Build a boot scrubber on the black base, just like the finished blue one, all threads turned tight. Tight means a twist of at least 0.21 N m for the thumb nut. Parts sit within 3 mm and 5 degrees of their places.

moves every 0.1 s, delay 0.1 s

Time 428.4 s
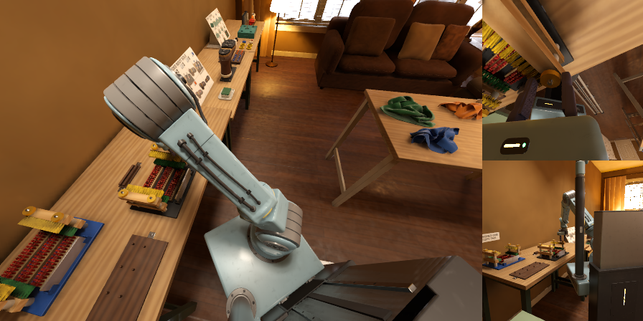C554 R432634365500600500543500590041e465538305

R490500501500442500500
R490500499500441500500
R491500497500442500500
R492500495500442500500
R493500493500441500500
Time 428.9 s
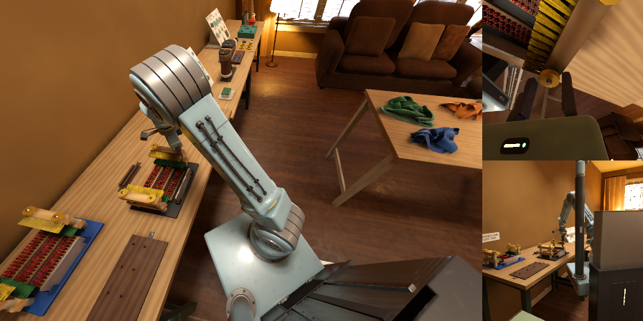C554 R428634365500600500438500579041e470537313

R495500492500442500500
R497500491500442500500
R498500490500442500500
R501500490500442499500
R504500491500441499500
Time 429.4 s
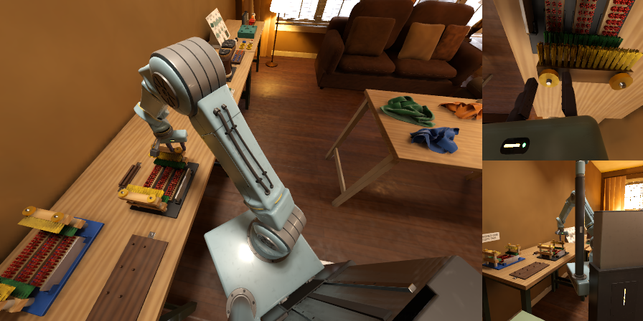C554 R426634360500600500402500479041e476535318

R506500492500442500500
R507500493500444501500
R508500495500444500500
R508500497500444500500
R509500499500445500500
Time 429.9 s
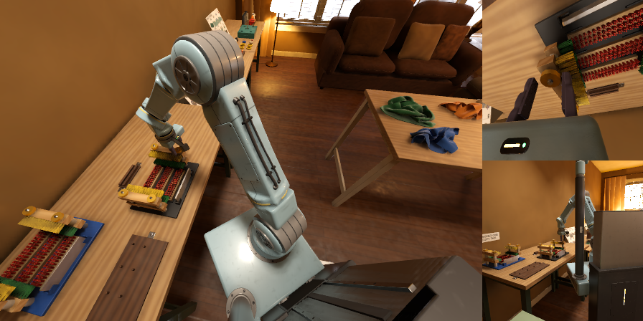C554 R429634357501600501475501403041e484533323

R509500501500445500500
R509500502500445500500
R508500504500447500500
R507500506500447500500
R506500507500448500500
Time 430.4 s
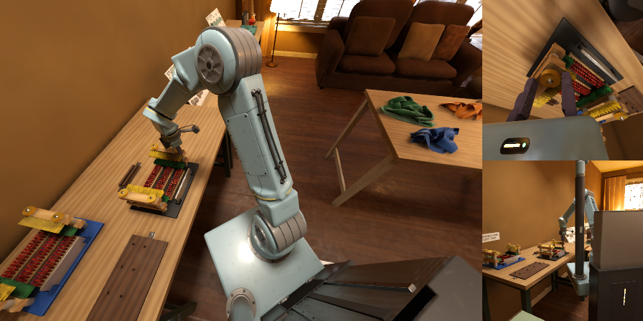C554 R434634358500600501571501430041e492533330

R504500507500452500500
R502501507500458500500
R499501505499471500500
R495500502499488500460
R495500500500498500500
